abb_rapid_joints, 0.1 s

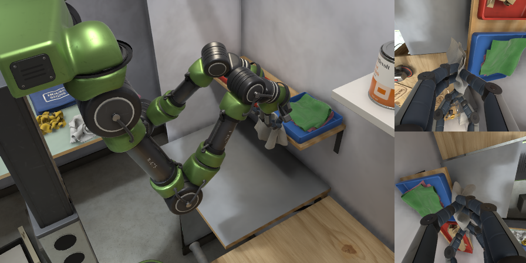R joints 5 14 135 5 -93 -170, 551 -226 1287, 29 16 -94, -95 16 -27, 0, tips 0 -5 146, 12 0 146, -12 7 148. L joints -42 28 111 -23 -84 -149, 556 -146 1287, 27 -22 -94, 95 -6 29, 0, tips 0 6 145, 12 -8 146, -12 -10 146. Torso joints 816. Base. Camera -50 -884 1997, 35 68 -64, 86 -50 -7
T_ROB_R: MoveAbsJ [4.6,14.3,135.2,4.9,-92.7,-169.6], vmax, fine, tool0;
T_ROB_R: g_MoveTo 0.0;
T_ROB_R: Set_thumb [0.0,-4.9,145.7];
T_ROB_R: Set_index [11.5,0.3,145.7];
T_ROB_R: Set_middle [-11.5,6.6,147.9];
T_ROB_L: MoveAbsJ [-42.1,28.1,110.6,-23.3,-84.2,-148.7], vmax, fine, tool0;
T_ROB_L: g_MoveTo 0.0;
T_ROB_L: Set_thumb [0.0,6.5,145.0];
T_ROB_L: Set_index [11.5,-8.1,146.0];
T_ROB_L: Set_middle [-11.5,-9.6,146.4];
Set_torso [815.9];
Set_base [0.0,0.0,0.0];

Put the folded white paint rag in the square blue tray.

T_ROB_R: MoveAbsJ [4.6,15.5,133.7,4.8,-92.5,-169.5], vmax, fine, tool0;
T_ROB_R: Set_thumb [0.0,12.8,136.2];
T_ROB_R: Set_index [11.5,-10.1,140.5];
T_ROB_R: Set_middle [-11.5,-9.7,140.0];
T_ROB_L: MoveAbsJ [-41.2,29.1,109.1,-22.3,-83.9,-148.7], vmax, fine, tool0;
T_ROB_L: Set_thumb [0.0,-9.4,136.8];
T_ROB_L: Set_index [11.5,3.8,140.6];
T_ROB_L: Set_middle [-11.5,3.2,140.7];
Set_base [0.1,-0.1,0.0];
